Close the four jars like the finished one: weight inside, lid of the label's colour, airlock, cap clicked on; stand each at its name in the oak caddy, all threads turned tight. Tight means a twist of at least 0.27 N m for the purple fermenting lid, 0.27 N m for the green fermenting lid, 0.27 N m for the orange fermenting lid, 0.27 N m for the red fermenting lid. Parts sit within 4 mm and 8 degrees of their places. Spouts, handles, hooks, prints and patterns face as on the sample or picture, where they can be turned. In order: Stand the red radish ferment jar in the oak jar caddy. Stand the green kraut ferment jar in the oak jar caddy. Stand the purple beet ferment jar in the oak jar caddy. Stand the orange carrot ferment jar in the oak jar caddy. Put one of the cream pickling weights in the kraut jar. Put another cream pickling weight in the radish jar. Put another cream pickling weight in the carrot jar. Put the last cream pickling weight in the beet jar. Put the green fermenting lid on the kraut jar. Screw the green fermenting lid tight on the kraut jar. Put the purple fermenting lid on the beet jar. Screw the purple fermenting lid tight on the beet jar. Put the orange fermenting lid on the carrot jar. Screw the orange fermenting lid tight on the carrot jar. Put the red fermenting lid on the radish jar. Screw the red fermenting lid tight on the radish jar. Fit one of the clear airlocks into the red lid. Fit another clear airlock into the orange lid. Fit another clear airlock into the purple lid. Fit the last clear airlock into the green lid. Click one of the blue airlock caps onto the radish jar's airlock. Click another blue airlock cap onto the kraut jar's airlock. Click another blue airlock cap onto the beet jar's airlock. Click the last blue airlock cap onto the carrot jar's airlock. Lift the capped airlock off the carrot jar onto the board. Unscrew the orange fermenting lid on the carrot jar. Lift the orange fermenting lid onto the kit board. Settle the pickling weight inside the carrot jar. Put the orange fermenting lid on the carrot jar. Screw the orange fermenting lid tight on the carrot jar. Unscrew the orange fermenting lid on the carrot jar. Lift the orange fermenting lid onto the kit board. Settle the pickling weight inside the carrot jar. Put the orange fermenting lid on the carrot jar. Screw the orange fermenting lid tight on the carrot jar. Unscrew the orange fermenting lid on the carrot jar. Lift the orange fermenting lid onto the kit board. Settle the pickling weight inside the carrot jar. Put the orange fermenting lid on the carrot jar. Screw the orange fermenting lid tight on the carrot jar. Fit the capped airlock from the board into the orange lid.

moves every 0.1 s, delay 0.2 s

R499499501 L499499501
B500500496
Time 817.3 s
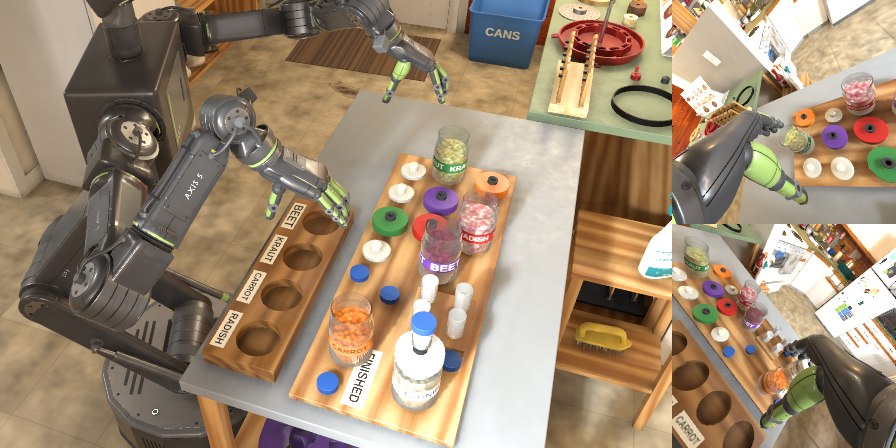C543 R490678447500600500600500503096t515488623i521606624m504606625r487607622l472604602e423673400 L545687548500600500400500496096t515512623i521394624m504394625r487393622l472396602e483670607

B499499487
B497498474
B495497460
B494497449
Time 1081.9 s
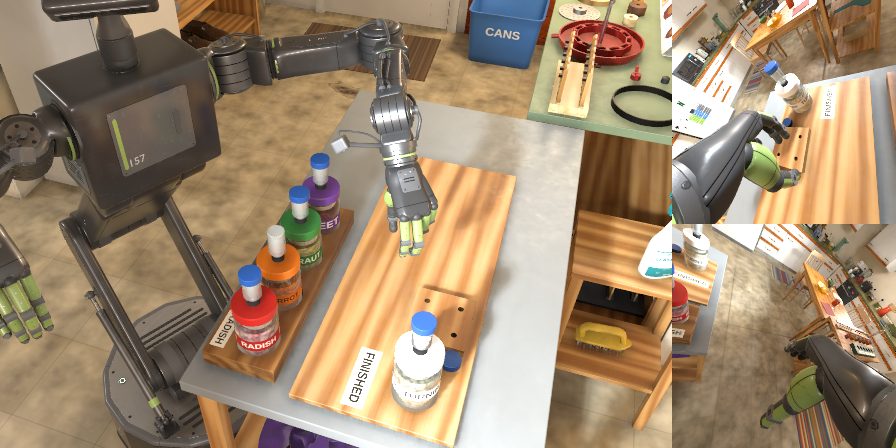C543 R391678400500600500565500424096t515488623i521606624m504606625r487607622l472604602e313674422 L534707458500600500464500593049t515486624i524421625m507421625r490460566l479461560e527662556

L522513461499478499500
L522514462499478499500
L522515463500479500500
L521517464500480500500
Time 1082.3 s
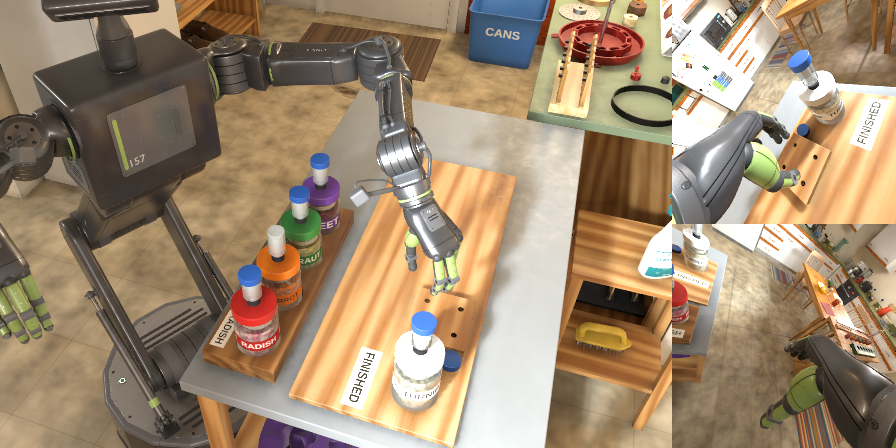C543 R391678400500600500565500424096t515488623i521606624m504606625r487607622l472604602e313674422 L544713440500600500436500577049t515485624i524421625m507421625r490460566l479461560e525662536

L517524470499483499500
L513534477499487499500
L510536486500492500500
L505529495500496500500
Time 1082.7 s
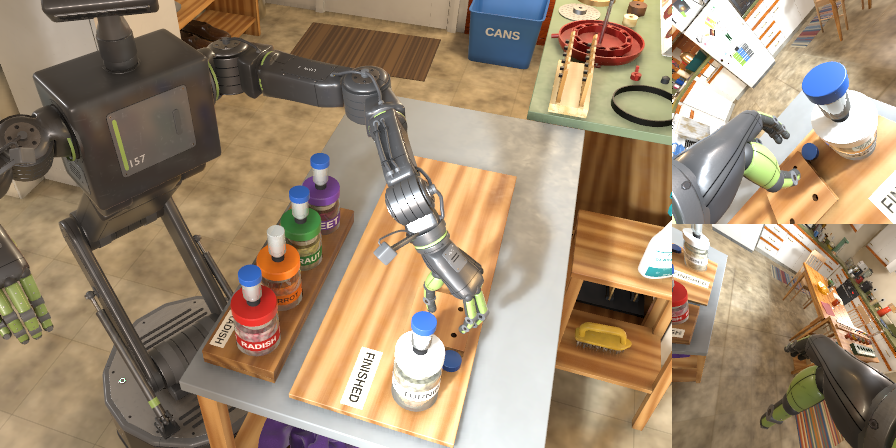C543 R391679400500600500565500424096t515488623i521606624m504606625r487607622l472604602e313674422 L552721425500600500417500556049t515485624i524421625m507421625r490460566l479461560e516667514

L502518500
L500509501
L500504501
L500501501
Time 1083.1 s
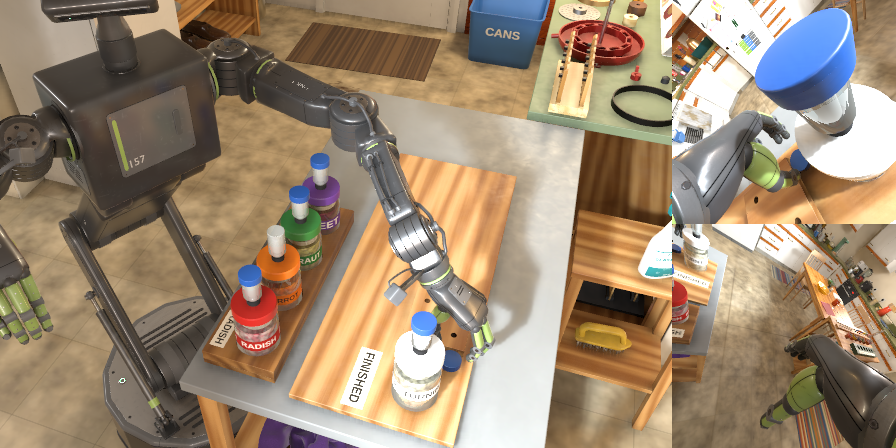C543 R391679400500600500565500424096t515488623i521606624m504606625r487607622l472604602e313674422 L555733421500600500413500549049t515485624i524421625m507421625r490460566l479461560e511674506

hold
hold
L500499502
L500500503499502500500
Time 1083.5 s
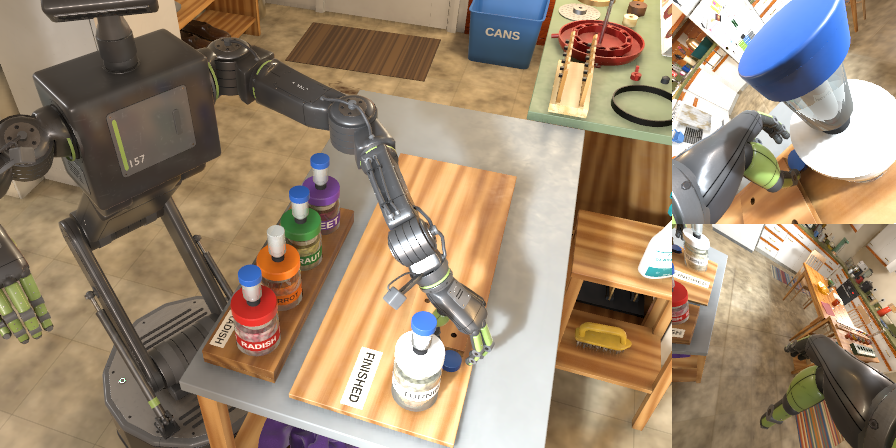C543 R391679400500600500565500424096t515488623i521606624m504606625r487607622l472604602e313674422 L555734420500600500413500549049t515485624i524421625m507421625r490460566l479461560e511675506

L499502504499506500500e505497506
Re500500500 L499507504500507500500e504501504
L499510503500505500500
L499514502
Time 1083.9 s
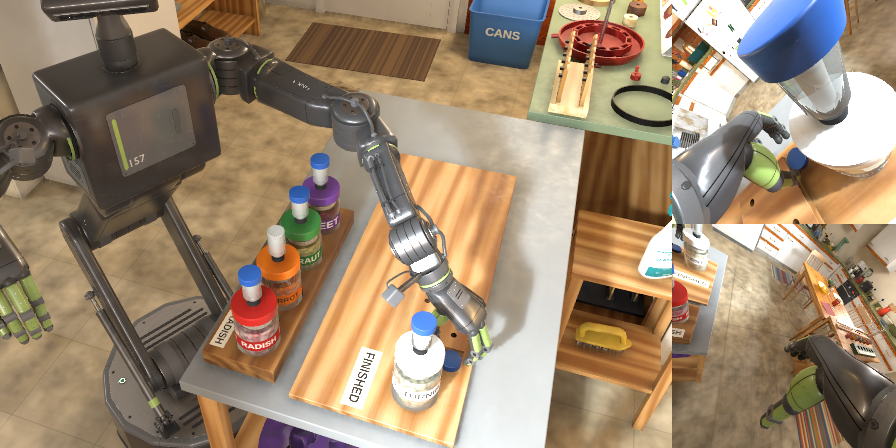C543 R391678400500600500565500424096t515488623i521606624m504606625r487607622l472604602e312673422 L555736421500600500416501555049t515485624i524421625m507421625r490460566l479461560e512675508

L500511501
L499512501
L500510502
L500507502
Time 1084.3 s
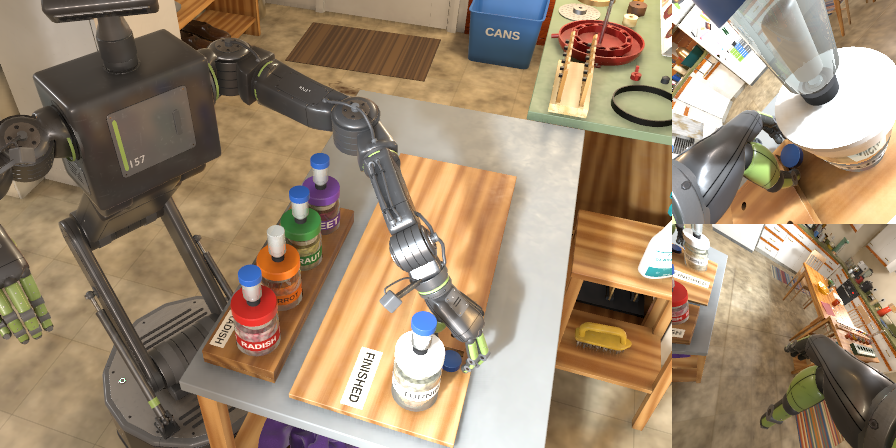C543 R391679400500600500565500424096t515488623i521606624m504606625r487607622l472604602e313674422 L555741421500600500417500556049t515485624i524421625m507421625r490460566l479461560e512677508

hold
hold
hold
Lt500494500i500506500m500506500
Lt500498500i500501500m500501500
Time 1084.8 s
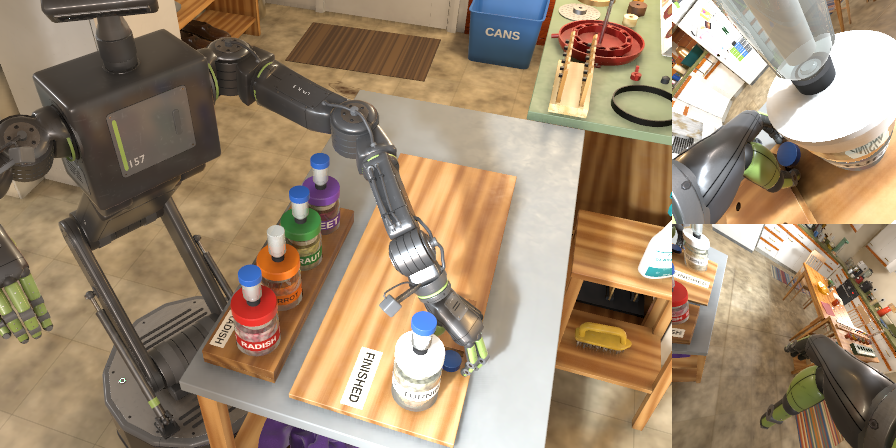C543 R391679400500600500565500424096t515488623i521606624m504606625r487607622l472604602e313674422 L555743421500600500417500556049t515486624i524421625m507421625r490460566l479461560e512679508

Lt500491499i499503500m500504499r500500499l500499499
Lt501484497i499506499m499506498r500500497l501500497
L500499501t501483497i499508499m499507498l501500497
L500488501t501487498i500508499m500507499r500500497l501499497
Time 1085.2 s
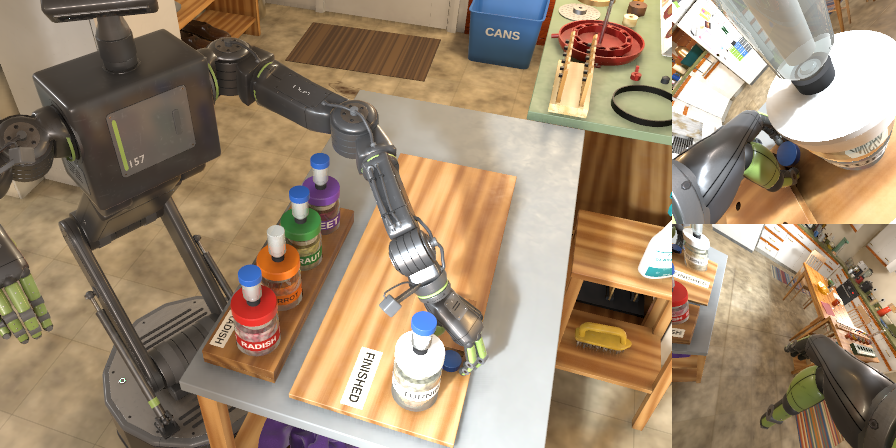C543 R391679400500600500565500424096t515488623i521606624m504606625r487607622l472604602e313674422 L555743421500600500417500556042t515482624i524425625m507425625r490460565l479461559e512679507

L499474502i499508499m500507499r500500497l501500497
L496457503500501500500t500489498i499508499m500507499r500500497l500500498
L492447505500502500500t500487498i499508499m500507499r500500497l500500498e507469511
L485445509500503500500t501486497r500499497l500500498
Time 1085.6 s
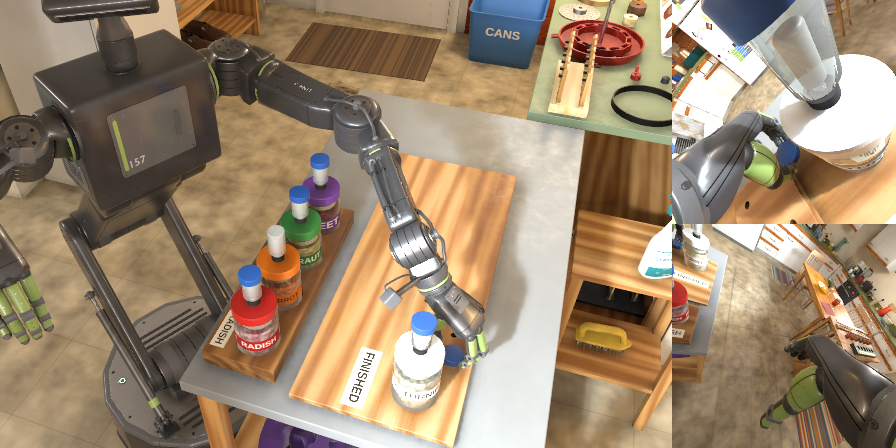C543 R391679400500600500565500424096t515488623i521606624m504606625r487607622l472604602e313674422 L554737422500600500417500556033t516476624i523428625m506429624r490460561l479461555e513677508

L477449513500504500500
L468455517500505500500r500499498l500499498
L461462520500506500500
L456470522500507501500
